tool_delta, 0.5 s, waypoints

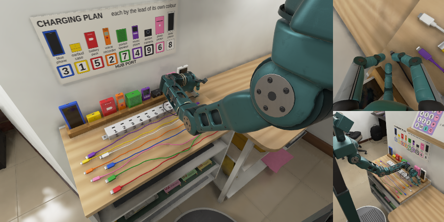R 164 561 789, 49 77 41, -59 64 -49, 19, tips 0 -18 152, 15 9 153, -16 9 153. Base. Camera 592, 1 67 74, 100 -1 0

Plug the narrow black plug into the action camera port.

R496500503t500500500i500500500m500500500 B500500500
